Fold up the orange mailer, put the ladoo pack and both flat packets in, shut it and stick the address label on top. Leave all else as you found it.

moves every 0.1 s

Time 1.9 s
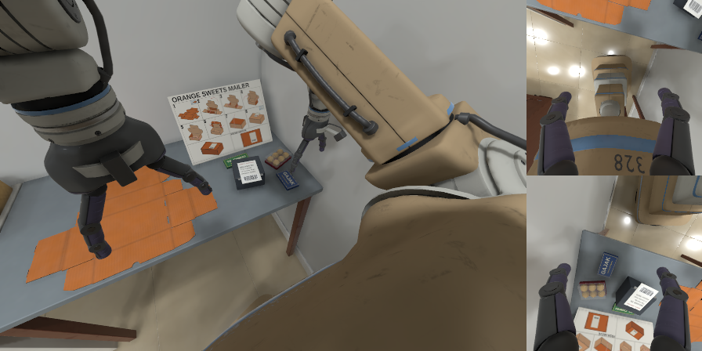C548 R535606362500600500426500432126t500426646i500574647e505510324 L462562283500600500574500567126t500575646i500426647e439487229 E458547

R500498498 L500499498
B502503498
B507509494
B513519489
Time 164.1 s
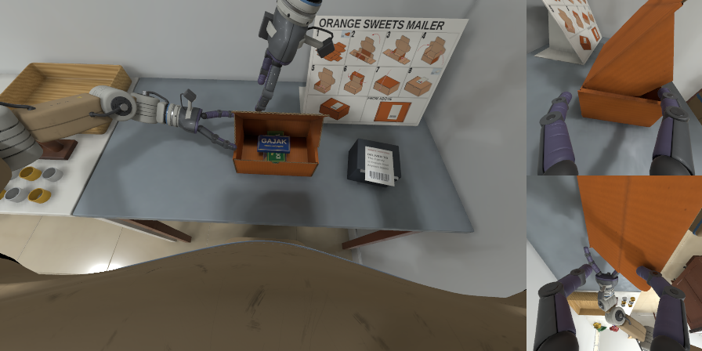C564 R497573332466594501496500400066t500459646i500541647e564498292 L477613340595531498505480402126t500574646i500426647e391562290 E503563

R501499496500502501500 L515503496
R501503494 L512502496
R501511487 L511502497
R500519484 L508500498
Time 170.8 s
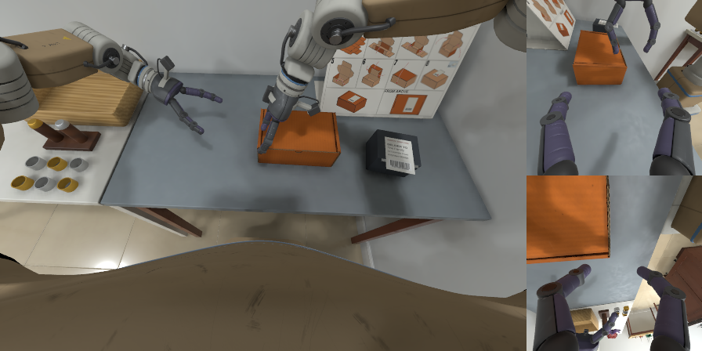C564 R499602325465593488493485401069t500457646i500542647e566516299 L460601345586544475482480404126t500574646i500426647e404544302 E503563

B474545500
B477541500
B481535500
B486525500
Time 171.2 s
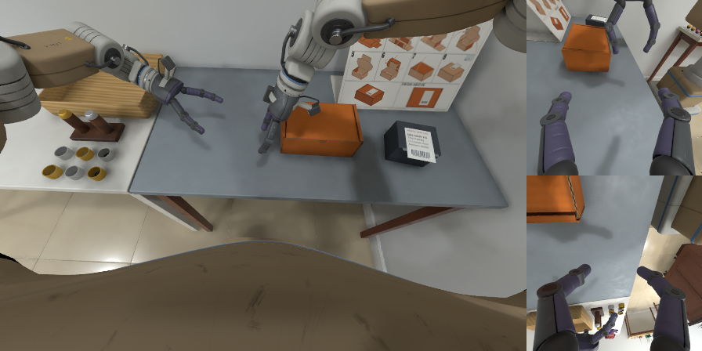C564 R499603325465593488493485401069t500457646i500542647e568516301 L461602346586544475482480404126t500574646i500426647e407544303 E503563

B492514500
hold
hold
hold
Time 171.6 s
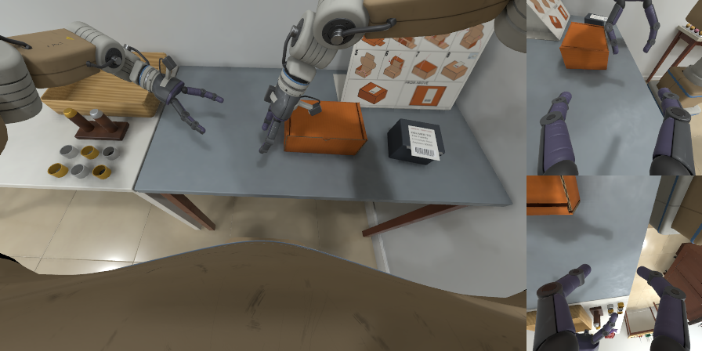C564 R499603325465593488493484401069t500457646i500542647e566516299 L461602345586544475482480404126t500574646i500426647e404544302 E503563

hold
hold
hold
hold
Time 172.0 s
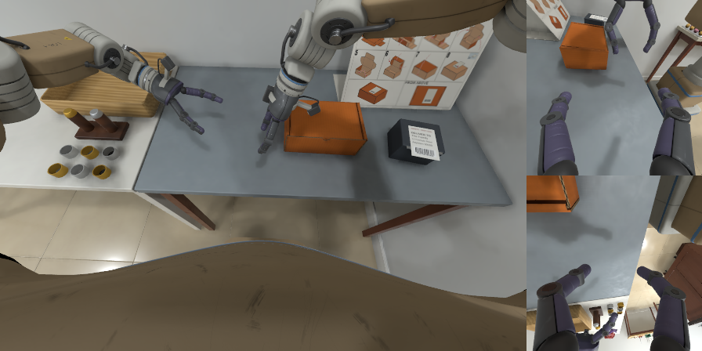C564 R499603325465593488493485401069t500457646i500542647e566516300 L461602345586544475482480404126t500574646i500426647e404544302 E503563

hold
R529498502507501498500t500512500i500488500
R556497505514501496500
R568497506517501495500t500512500i500488500
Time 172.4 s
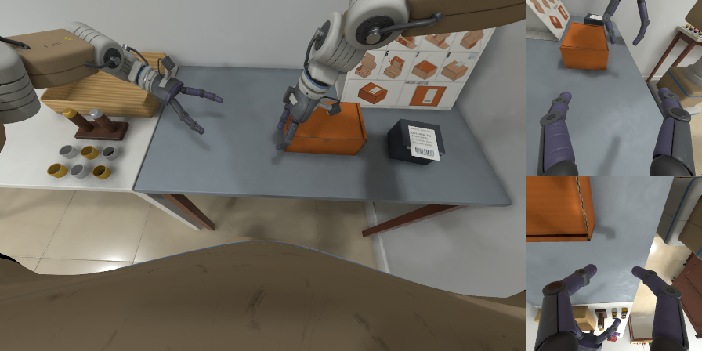C564 R514602327468595501492498400049t500467646i500533647e576513298 L461602345586544475482480404126t500574646i500426647e404544302 E503563

R569498507517501495500t500512500i500488500
R565498508517501495500t500508500e546489482
R567498509517501494500t500507498i500489497e546491479
R567498508517501494500t500504500i500496500e550504477
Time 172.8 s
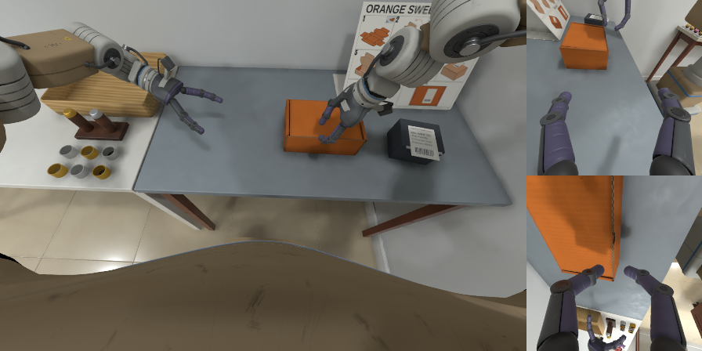C564 R542602332475594525491524403026t500478645i500521645e598508291 L461602345586544475482480404126t500574646i500426647e404544302 E503563

R567499507517500495500t500508498i500489497e557520473
R568500506518500494500t500517494i500477491e557525467
R567500505518501494500t500503499i500495499e552527461
R567501502518501494500t500493503i500509504e549532454
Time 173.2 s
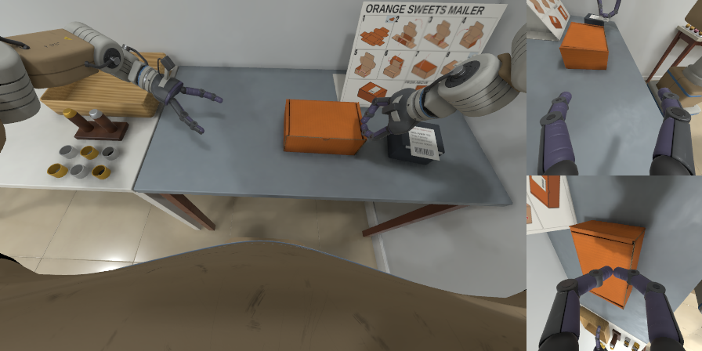C564 R570602336482585549493548413004t500487643i500508642e622517276 L460601345586544475482480404126t500574646i500426647e404544302 E503563

R567504499519501494500e546538445
R566509490520501493500e542543431
R560516480520501494500e532542422
R550520467519501495500e518534418
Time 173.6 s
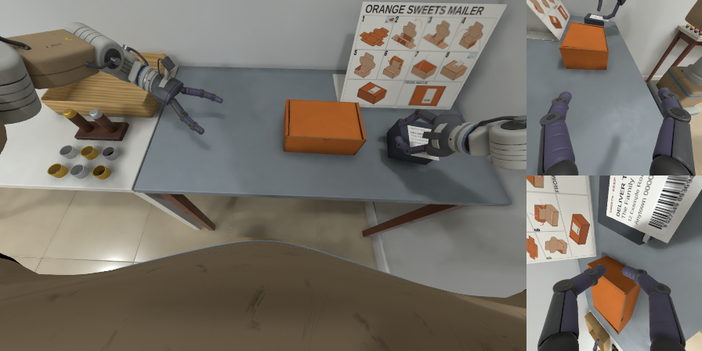C564 R594606333488572569497569427023t500479646i500520647e640534247 L460602345586544475482480404126t500574646i500426647e403544302 E503563

R541522456518501495500e509524425
R535522449517501495500e502509443
R531521447517501495500e499501470
R523514463512501495500e499500493
